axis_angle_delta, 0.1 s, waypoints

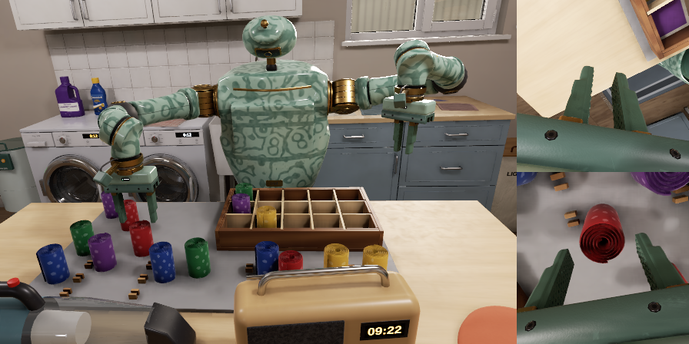R 598 -300 106, 0 0 -100, 1 -100 0, 64. L 433 342 213, 0 -1 -100, -69 -72 0, 20. Base. Camera 1314 63 504, -92 -9 -37, -8 100 -4

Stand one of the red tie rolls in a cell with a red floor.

right position: 0.0 0.0 -0.8; rotation: 0.38 -0.30 -0.88 0.5
left position: 0.0 0.0 0.0; rotation: 0.52 0.60 -0.61 0.4
base: 0.0 0.0 0.0
